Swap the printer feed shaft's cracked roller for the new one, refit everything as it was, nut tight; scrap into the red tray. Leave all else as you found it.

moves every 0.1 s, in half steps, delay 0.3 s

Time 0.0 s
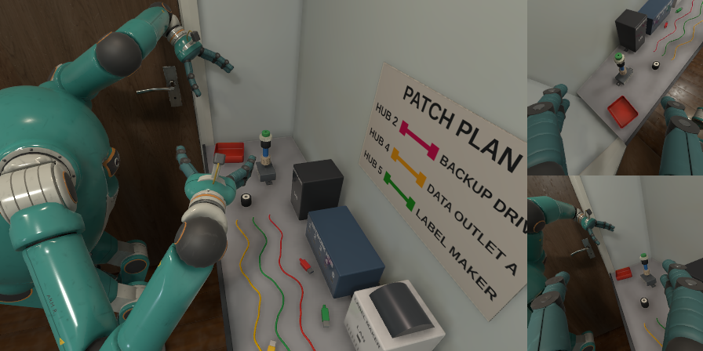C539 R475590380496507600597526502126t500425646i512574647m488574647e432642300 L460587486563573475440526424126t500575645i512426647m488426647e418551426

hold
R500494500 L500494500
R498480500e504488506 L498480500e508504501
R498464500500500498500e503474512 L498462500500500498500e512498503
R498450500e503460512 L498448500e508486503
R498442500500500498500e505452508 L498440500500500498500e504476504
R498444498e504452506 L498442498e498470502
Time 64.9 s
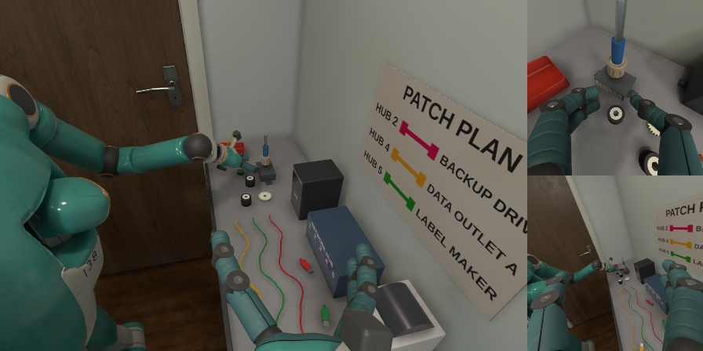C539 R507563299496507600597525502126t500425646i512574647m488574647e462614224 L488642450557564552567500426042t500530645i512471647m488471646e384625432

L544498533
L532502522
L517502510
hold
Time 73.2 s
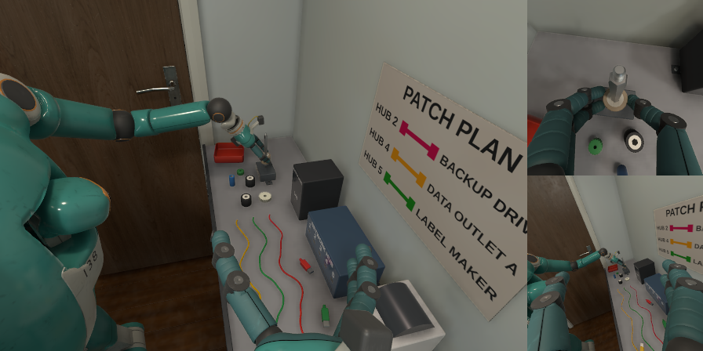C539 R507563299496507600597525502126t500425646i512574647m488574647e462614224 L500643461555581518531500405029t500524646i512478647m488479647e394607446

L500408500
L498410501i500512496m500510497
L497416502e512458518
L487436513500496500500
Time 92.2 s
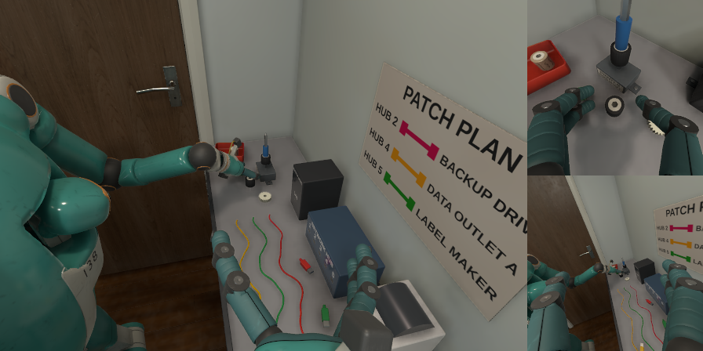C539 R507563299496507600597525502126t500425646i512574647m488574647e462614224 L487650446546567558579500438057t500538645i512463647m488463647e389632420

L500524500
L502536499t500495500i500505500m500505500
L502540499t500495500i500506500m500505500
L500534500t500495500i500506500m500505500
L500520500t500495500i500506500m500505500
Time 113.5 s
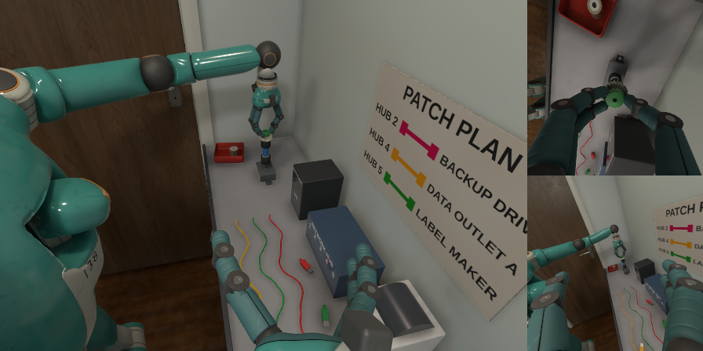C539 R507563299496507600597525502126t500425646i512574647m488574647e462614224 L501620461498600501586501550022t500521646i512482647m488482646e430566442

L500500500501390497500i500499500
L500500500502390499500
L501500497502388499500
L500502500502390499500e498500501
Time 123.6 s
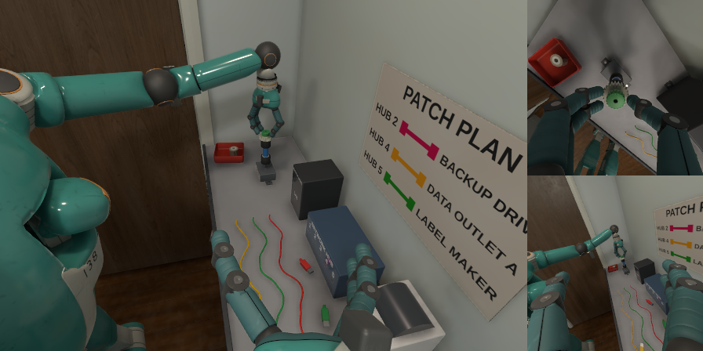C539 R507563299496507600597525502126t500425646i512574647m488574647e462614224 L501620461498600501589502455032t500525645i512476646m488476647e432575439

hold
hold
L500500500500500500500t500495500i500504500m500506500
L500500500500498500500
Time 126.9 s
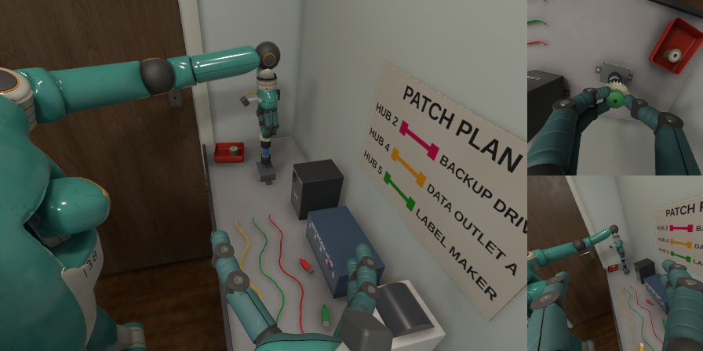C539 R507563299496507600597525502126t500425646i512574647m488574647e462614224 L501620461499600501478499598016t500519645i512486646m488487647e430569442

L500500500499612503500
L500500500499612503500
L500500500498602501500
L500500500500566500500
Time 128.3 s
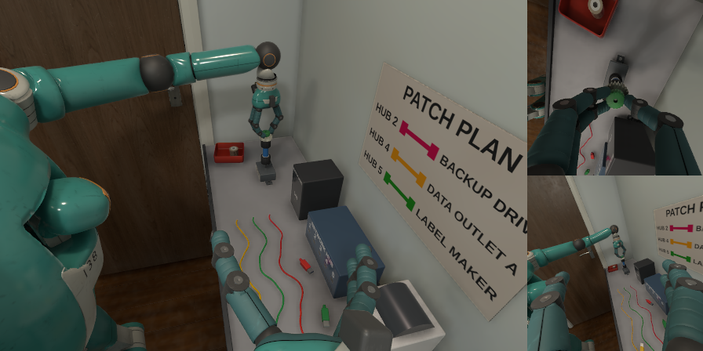C539 R507563299496507600597525502126t500425646i512574647m488574647e462614224 L501620461498600501589501546017t500520645i512485646m488486647e430567442

L500502500502420499500t500504500i500496500m500496500
L500502500501402497500t500505500i500493500m500491500
L500500500501398497500t500502500i500494500e500498500
L500500500502396499500
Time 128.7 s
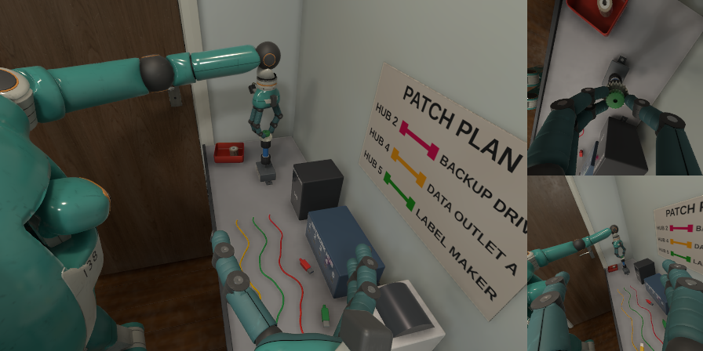C539 R507563299496507600597525502126t500425646i512574647m488574647e462614224 L501620461498600502577500564022t500523646i512483646m488483647e430567443

L500498500502394499500m500498500
L502502499502396499500i500499500
L500500500502398499500i500499500
L500500500501396497500
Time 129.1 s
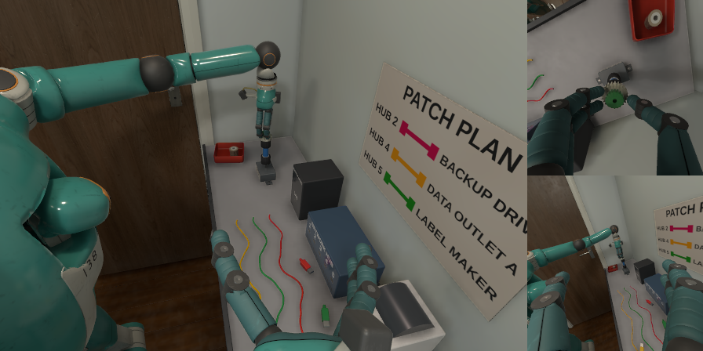C539 R507563299496507600597525502126t500425646i512574647m488574647e462614224 L501620461498600501512499599032t500526646i512477646m488475647e430567442

L500500500502396496500m500501500
L500500500502396499500
L500500500502404499500e501500502
L500500500502438499500
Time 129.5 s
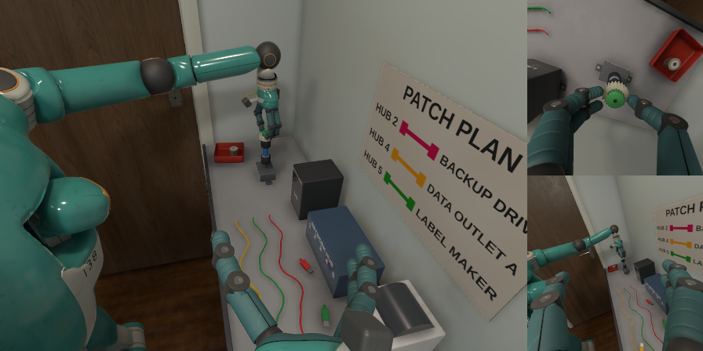C539 R507563299496507600597525502126t500425646i512574647m488574647e461614224 L501620461498600501439498579033t500526646i512476647m488475647e430569442

hold
hold
hold
L500500500500498500500t500496500i500504500m500505500
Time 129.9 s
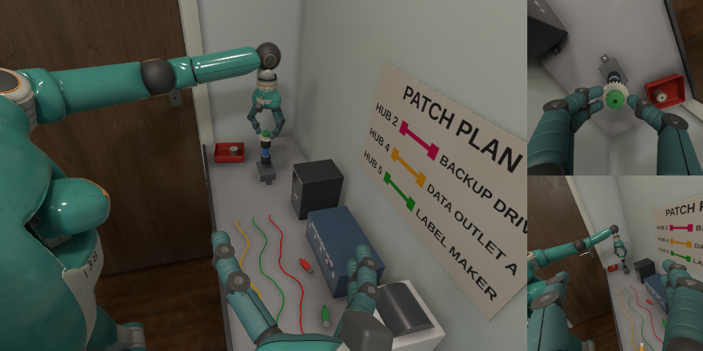C539 R507563299496507600597525502126t500425646i512574647m488574647e462614224 L501621461498600502406498535033t500526646i512476647m488476647e430570442

Lt500495500i500505500m500506500
Lt500495500i500505500m500506500
L500500500500502500500t500495500i500505500m500506500
Lt500495500i500505500m500506500
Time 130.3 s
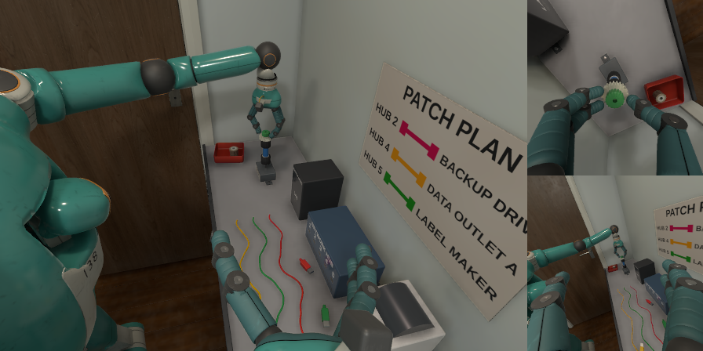C539 R507563299496507600597525502126t500425646i512574647m488574647e462614224 L501620461498600502406498534027t500523646i512478647m488479647e430570442

Lt500500499i500505500m500506500
Lt500501499i500505500m500501499
L500502500500506500500t500492498i500504499m500506498
L500502500498540501500t500479492i500512495m500515494
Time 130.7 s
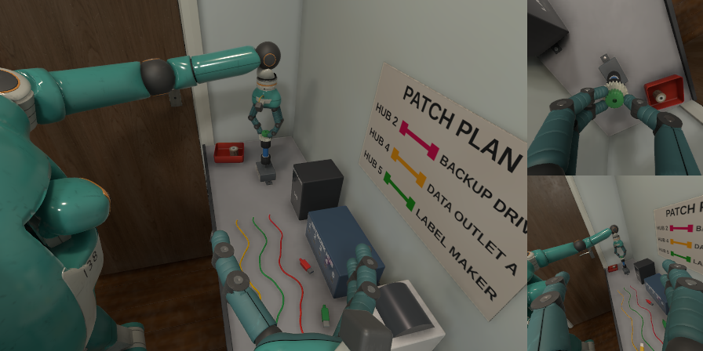C539 R507563299496507600597525502126t500425646i512574647m488574647e462614224 L501620461498600502406498535019t500520646i512483647m488483647e430570442

L500500500498578501500t500469485i500519491m500522490
L500500500498596501500t500476489i500516493m500519492
L500500500499598503500
L501500497499600503500i500516493
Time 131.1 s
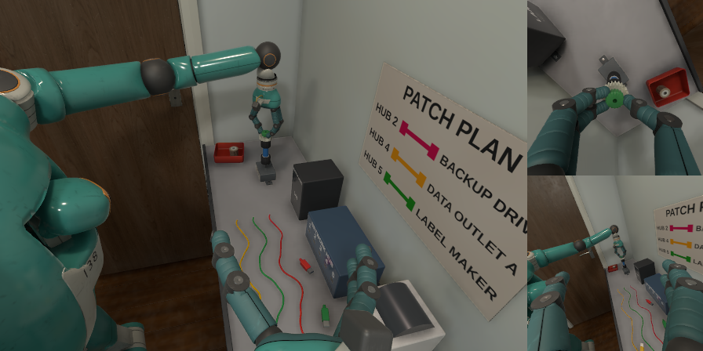C539 R507563299496507600597525502126t500425646i512574647m488574647e462614224 L501620462498600501421498561016t500518645i512485646m488485647e430569442

L501500497499600503500
L500500500498600501500t500474487i500519491m500520491
L499500498498594501500t500471485i500522490m500522490
L496500498499560503500t500469483i500526488
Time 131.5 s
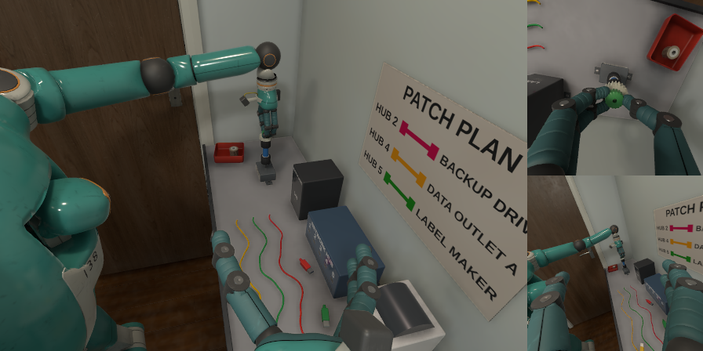C539 R507563299496507600597525502126t500425646i512574647m488574647e462614224 L501620462498600502481498598015t500518645i512485646m488486646e430569442

hold
Li500527487m500516492
Lm500514493
Lt500475488i500521491m500510495
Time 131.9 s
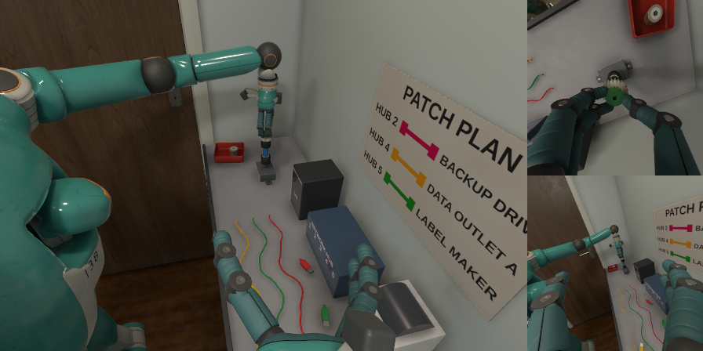C539 R508563299496507600597525502126t500425646i512574647m488574647e462614224 L502621461499600501525499597012t500518645i512483646m488492645e430568442

Lt500491497i500508498m500504499
L491498501501498502500t500501500i500499500m500499500
Lt500502500i500498500m500498500
L492498503501500502500t500502500i500497500m500496500
L492484503t500503500i500496500m500495500
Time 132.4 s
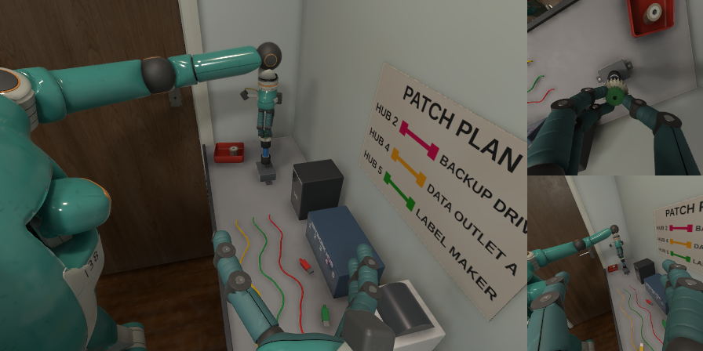C539 R508563299496507600597525502126t500425646i512574647m488574647e462614224 L502620461499600501526499597014t500519645i512483647m488492646e430568442

L488470501500500500500t500512500i500487500m500479501
L474458491503500493500t500519500i500481500m500472500e459486535
L464458479508500487500t500515500i500485500m500474500
L454464471510498483500t500508500m500486500
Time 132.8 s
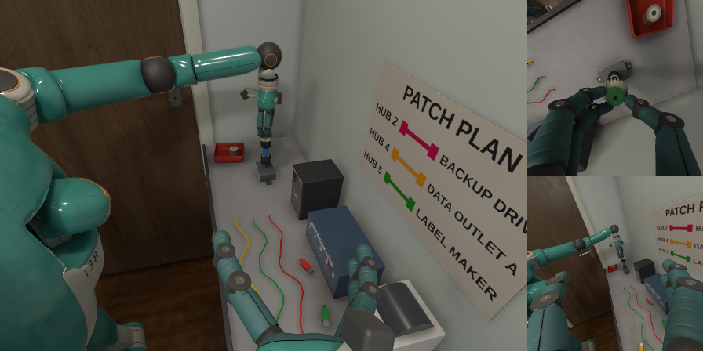C539 R508563299496507600597525502126t500425646i512574647m488574647e462614224 L502619461498600502526499597023t500523646i512479647m488487646e430567443

L447474464512498482500m500496500
L442476460514500478500
L435474454515500476500
L430472450515500476500
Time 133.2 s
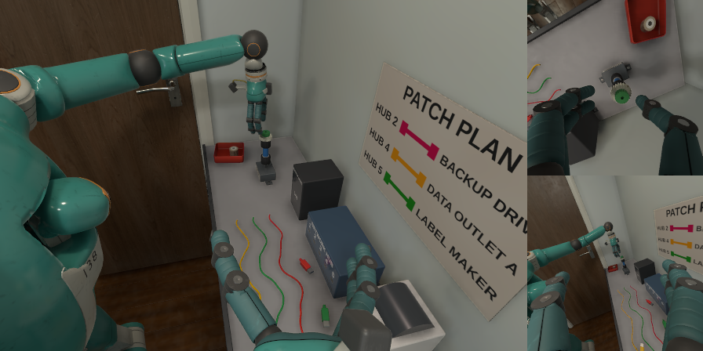C539 R507563299496507600597525502126t500425646i512574647m488574647e462614224 L494610457508599508525490596060t500539646i512463647m488461646e413566454

L444480460511502481500
L463488474508502487500
L484494487
hold
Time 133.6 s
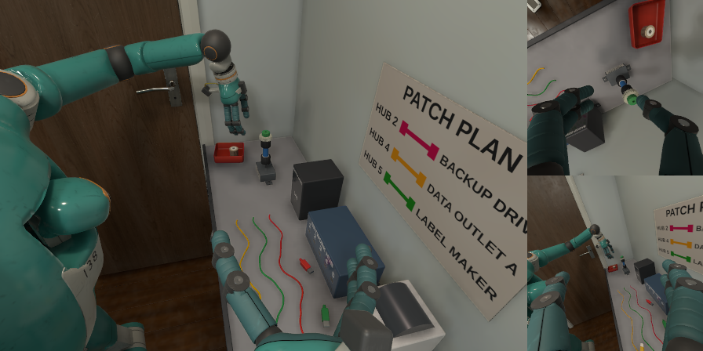C539 R507563299496507600597525502126t500425646i512574647m488574647e462614224 L480605447526595520521474594060t500539646i512462647m488462646e395564460

hold
hold
hold
hold
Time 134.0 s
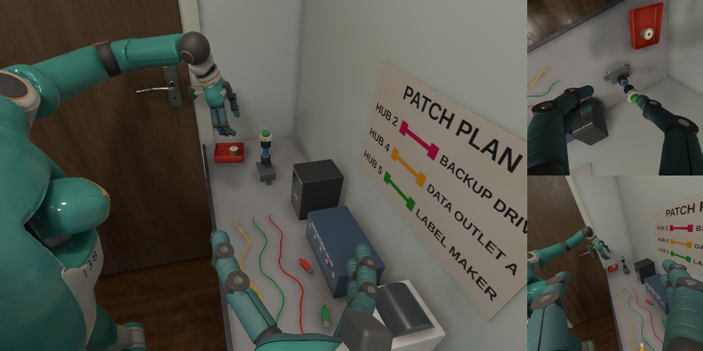C539 R507563299496507600597525502126t500425646i512574647m488574647e462614224 L477603445529593522521471593060t500539646i512462647m488462646e393564461

hold
hold
hold
hold
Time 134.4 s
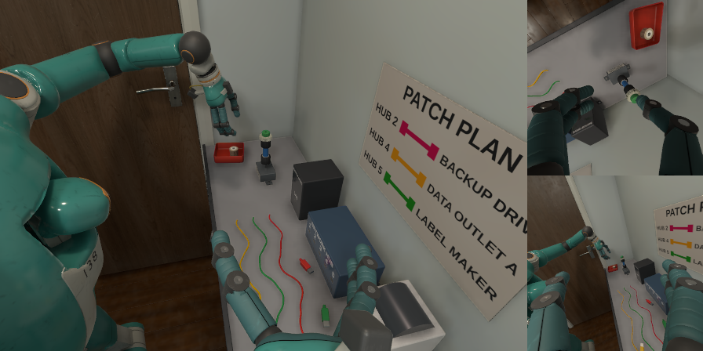C539 R507563299496507600597525502126t500425646i512574647m488574647e462614224 L477603445529593522521471593060t500539646i512462647m488462646e393564461

hold
hold
hold
hold
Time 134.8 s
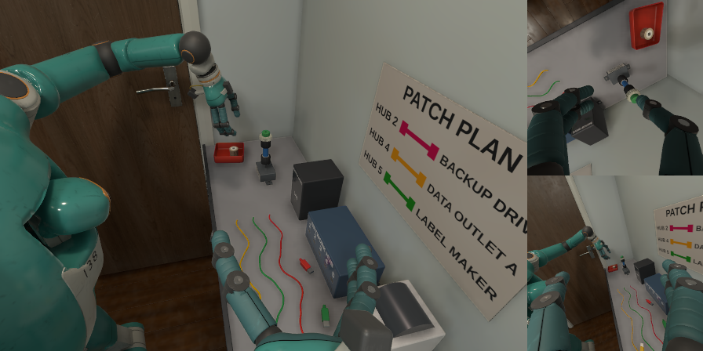C539 R507563299496507600597525502126t500425646i512574647m488574647e462614224 L477603445529593522521471593060t500539646i512462647m488462646e393564461

done
